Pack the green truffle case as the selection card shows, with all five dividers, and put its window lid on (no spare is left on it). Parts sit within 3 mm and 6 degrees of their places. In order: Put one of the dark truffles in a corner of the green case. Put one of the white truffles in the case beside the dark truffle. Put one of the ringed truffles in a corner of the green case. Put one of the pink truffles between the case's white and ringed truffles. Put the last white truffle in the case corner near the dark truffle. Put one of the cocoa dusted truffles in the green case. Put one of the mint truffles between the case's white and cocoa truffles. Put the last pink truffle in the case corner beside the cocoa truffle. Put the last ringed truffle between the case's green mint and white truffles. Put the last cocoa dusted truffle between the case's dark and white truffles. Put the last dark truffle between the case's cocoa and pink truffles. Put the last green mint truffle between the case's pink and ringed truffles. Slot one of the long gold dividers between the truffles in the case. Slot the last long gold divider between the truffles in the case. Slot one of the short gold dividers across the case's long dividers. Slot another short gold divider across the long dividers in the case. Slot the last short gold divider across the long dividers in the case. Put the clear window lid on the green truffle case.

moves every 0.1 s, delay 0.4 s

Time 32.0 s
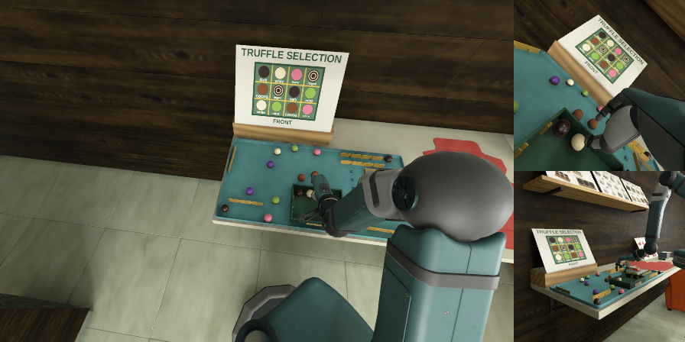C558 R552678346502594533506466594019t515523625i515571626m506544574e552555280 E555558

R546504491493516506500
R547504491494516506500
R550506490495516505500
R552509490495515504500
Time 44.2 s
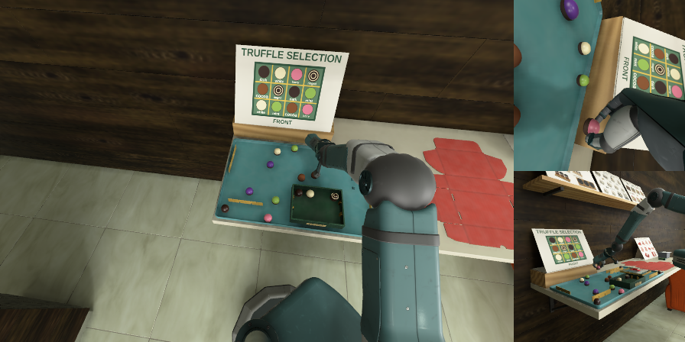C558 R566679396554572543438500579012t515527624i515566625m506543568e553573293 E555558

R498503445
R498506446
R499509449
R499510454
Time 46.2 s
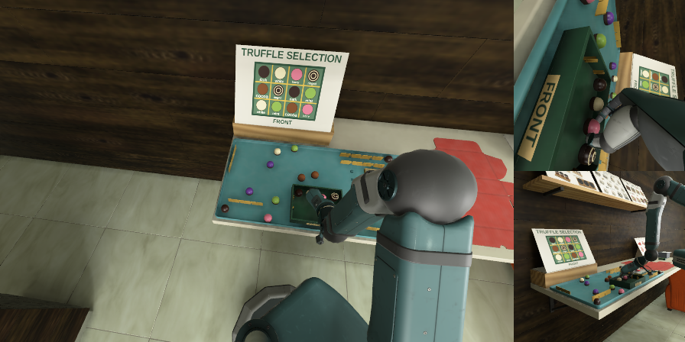C558 R562691342555572543438500578013t515527624i515566625m506544564e553562286 E555558

hold
Rm500500501
R500499500501502503500
R500498500502505506500
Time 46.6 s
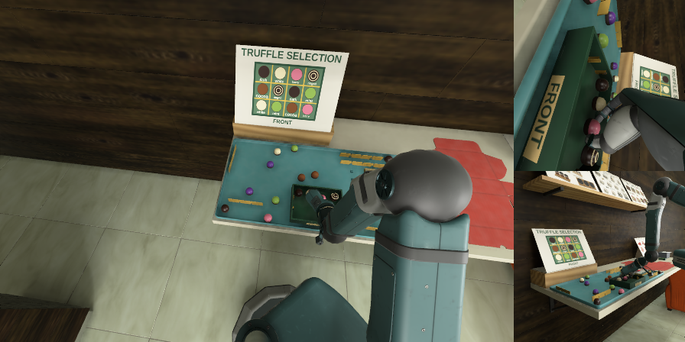C558 R562692342555572543438500578016t515525624i515568625m506544564e553564287 E555558

R501498500503507509500t500499500i500501500m500499504
R501498500503509512500m500500506
R501498500503511514500i500501500m500500506
R501497500504511515500m500500505
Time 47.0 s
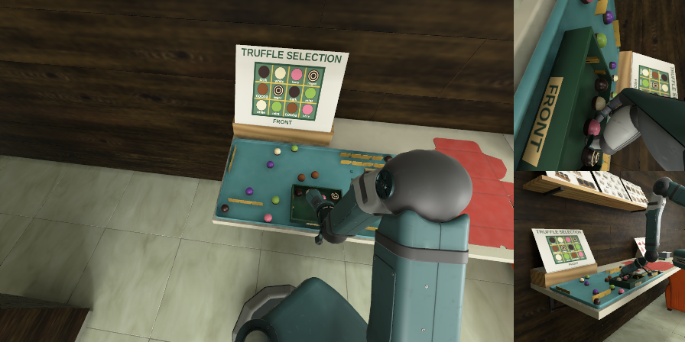C558 R562692342553573542440498580018t515524624i515569625m506544565e553564287 E555558

R501497500504510514500i500501500
R502498500504510514500
R502498499505510514500m500500502
R502498499504510514500
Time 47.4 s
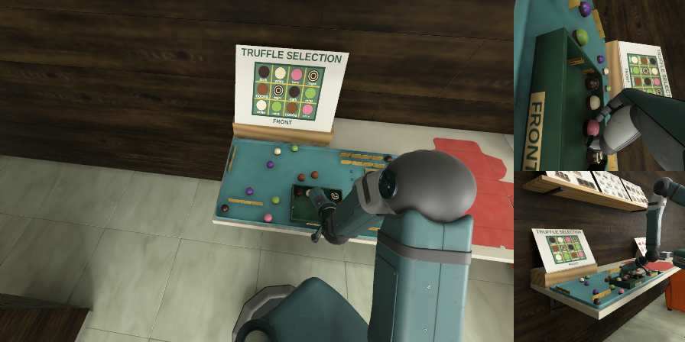C558 R562691342545580539454483587019t515523624i515570625m507544571e554564287 E555558

R502499499504510515500
R502499499505510515500
R502499499505510514500
R502499500505509514500
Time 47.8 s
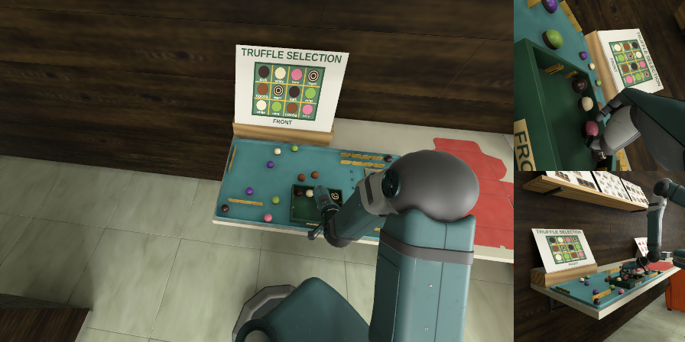C558 R562690341533586539473469591019t515523624i515571625m507543574e555564287 E555558

R502499499505509514500
R503499499505509514500
R503499502507506510500
R502500505509503504500
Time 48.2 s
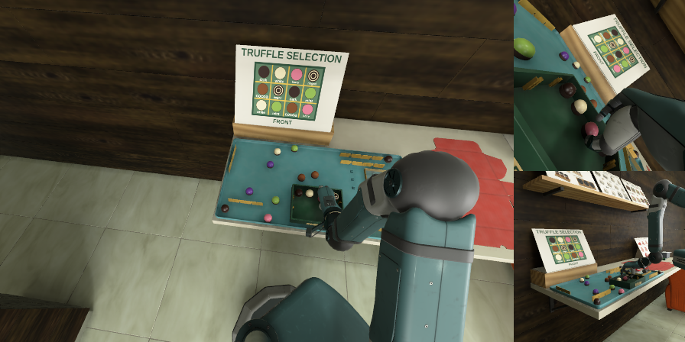C558 R562690341519589541495459591019t515523624i515571625m507543574e557565288 E555558

R501500507508501501500
R501500507505500500500
R501500504
R500500502501500500500
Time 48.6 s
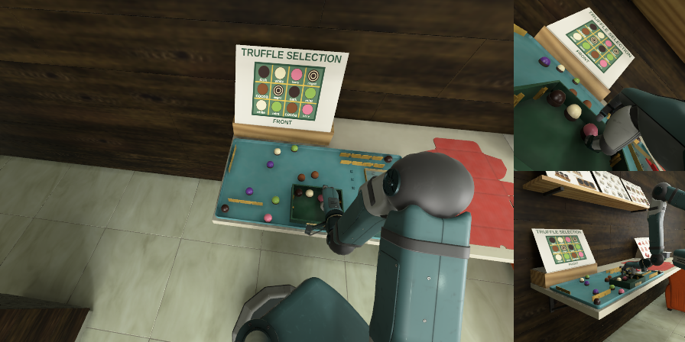C558 R563689342508587548512451586019t515523624i515571625m507543574e559568289 E555558

R500500500501500500500
R500500500
R500499500
R500496500498500500500
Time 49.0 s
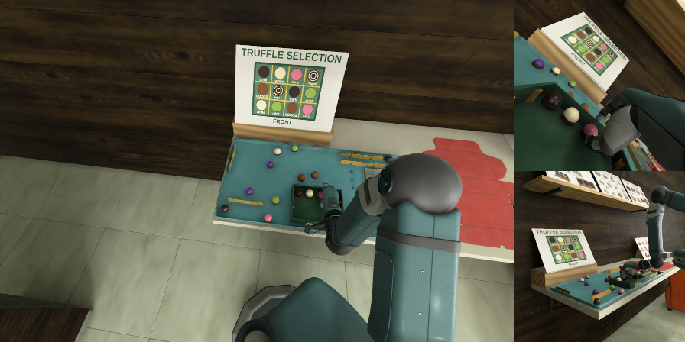C558 R563689345508584553513446583019t515523624i515571625m507543574e559572292 E555558

R500492500496500500500
R500486500494500501500
R498482500493500501500
R493484504496498500500
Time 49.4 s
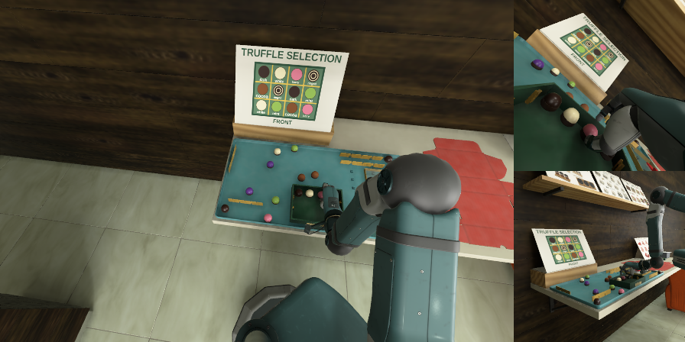C558 R563689345508584554513446583019t515523624i515571625m507543574e559572292 E555558

R487488510500497500500
R480492516503495500500
R475495519505494500500
R477497517506495500500
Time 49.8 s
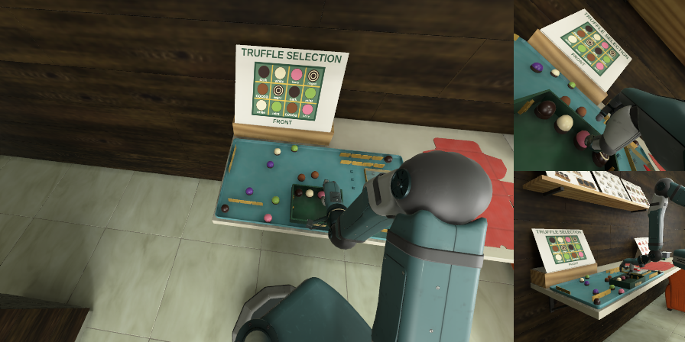C558 R563683345507588547513453587019t515523624i515571625m507543574e558563286 E555558

R482500514505496500500
R490506508
R495512503501499500500
R499511500
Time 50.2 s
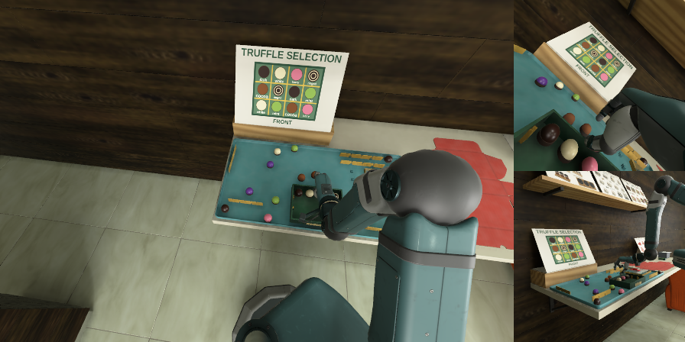C558 R554680352504586551506449586019t515523624i515571625m507543574e553562285 E555558

R501509498
R502504497
R502501497
R501500498500500500500
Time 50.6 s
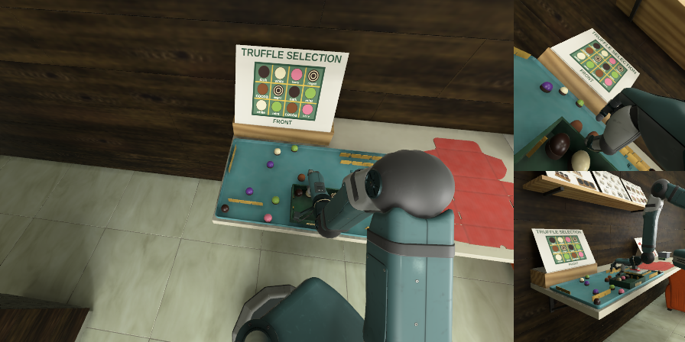C558 R550683355502584554504446584019t515523624i515571625m507543574e551566289 E555558

hold
hold
R501500499
R502500498t500499500
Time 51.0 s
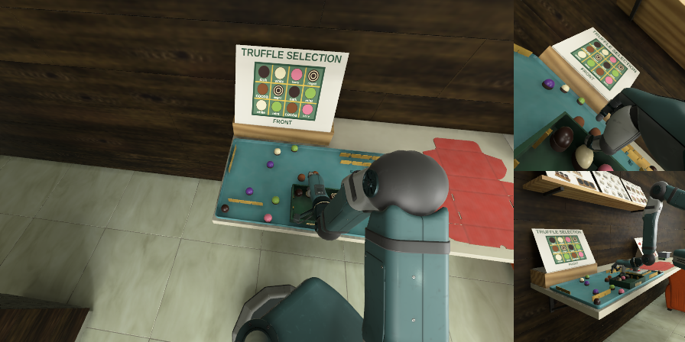C558 R551685354503584554504445584019t515523624i515571625m507543574e551568290 E555558

hold
R500500500500500500500
R500500500t500499501
hold
hold
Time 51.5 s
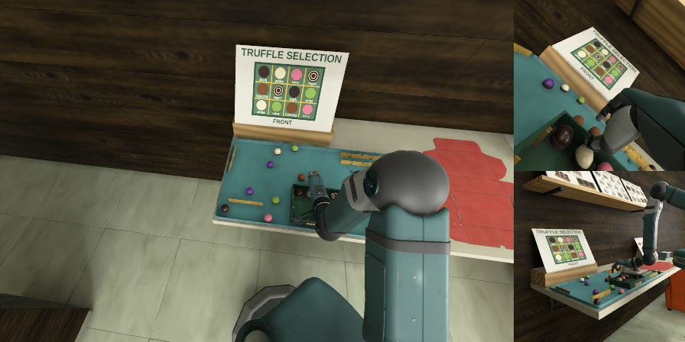C558 R551685354503584554504446584019t515523624i515571625m507543574e551568290 E555558

R500497500
R500493501
R503490501500501500500
R509489501500502500500
R517491500500504500500t500500499
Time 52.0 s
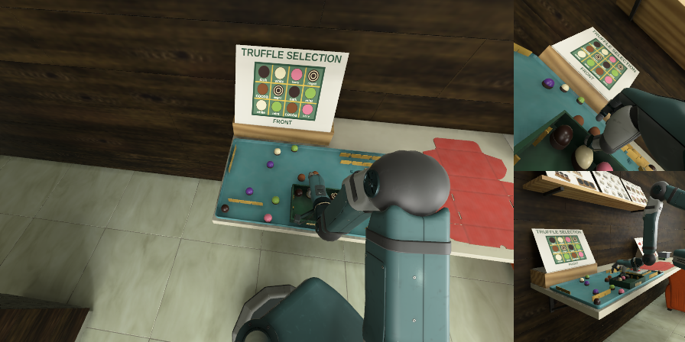C558 R551685354503584554504446584019t515523625i515571625m507543574e551568290 E555558

R523495499500505500500
R524498500500505500500
R520500500500504500500
R513505500500503500500
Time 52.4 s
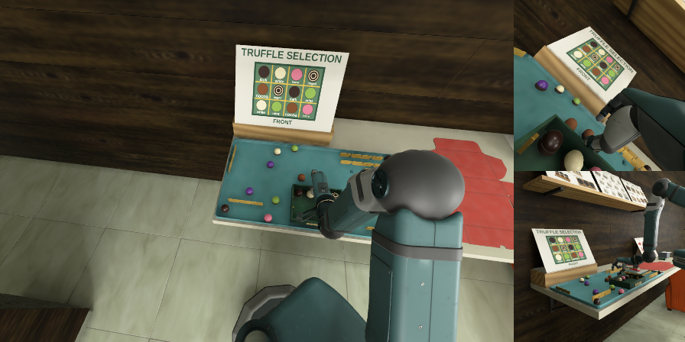C558 R554680354504584554506446584020t515523625i515571625m507543574e552565288 E555558

R506510499
R503511499
R502510499
R501506498
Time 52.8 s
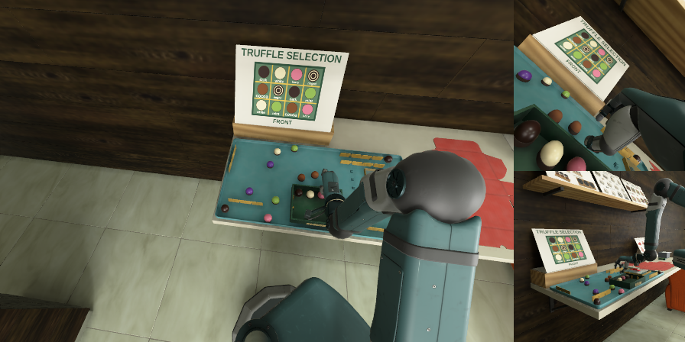C558 R563680354507584554512446583020t515523624i515571625m507543574e557564287 E555558

R500502497
hold
hold
hold
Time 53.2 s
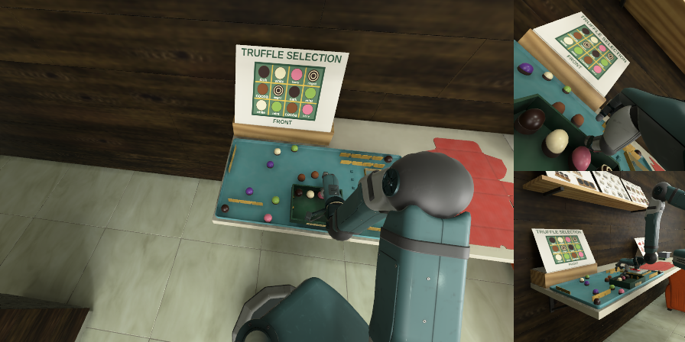C558 R564684354508584554512446583020t515523624i515571625m507543574e558568289 E555558

R500494501
R500488502499500500500
R500485502494500501500
R500484502488500502500
R501484502485500502500
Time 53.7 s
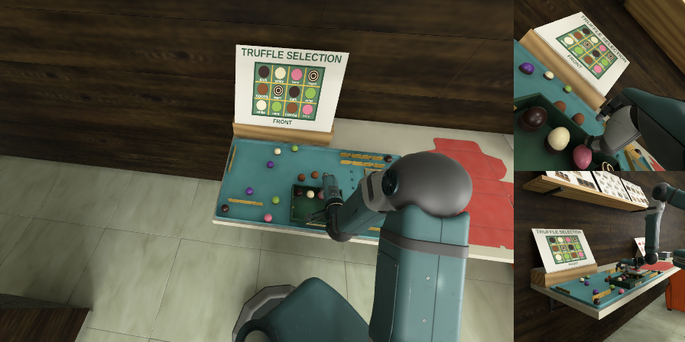C558 R564685353508584554512446583020t515523624i515571625m507543574e558568289 E555558

R500485503483500502500t500498500i500502500
R495488509483499502500
R489491516484497502500i500501500
R479495526487495501500
